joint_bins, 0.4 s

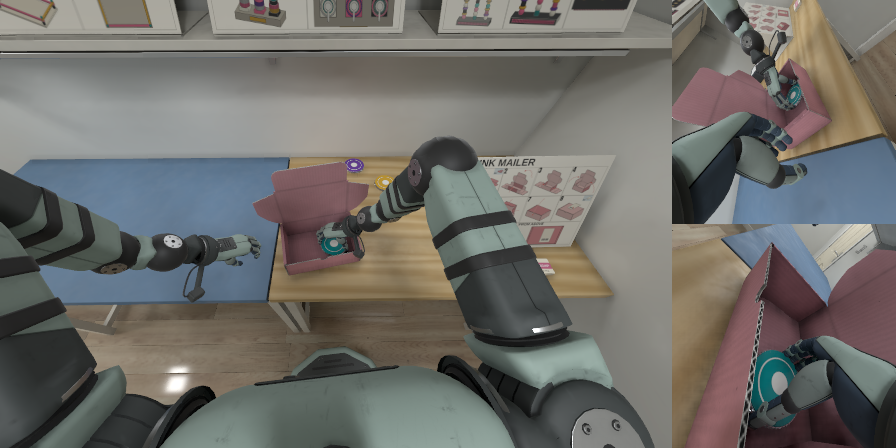R joints 109 -5 3 92 -32 4 -57, 498 -35 16, 1 3 -100, 40 92 3, 79, tips 12 -9 104, 18 81 105, 4 83 105, -10 81 103. L joints 139 17 -17 130 -39 4 -90, 414 200 132, 17 2 -99, -44 90 -6, 30, tips 13 -18 104, 18 -60 105, 4 -60 106, -11 -61 102. Torso joints 772. Base. Head -6 55. Camera 127 -6 674, 57 -6 -82, -10 -99 0

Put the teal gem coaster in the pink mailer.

125 128 128 125 128 128 128 208 127 96 129 129 146 129 127 139 129 127 132 128 128 128 128 127 128 128 129 96 128 128 128 128 128 128 128 128 128 128 128 128 128 128 128 128 128 128
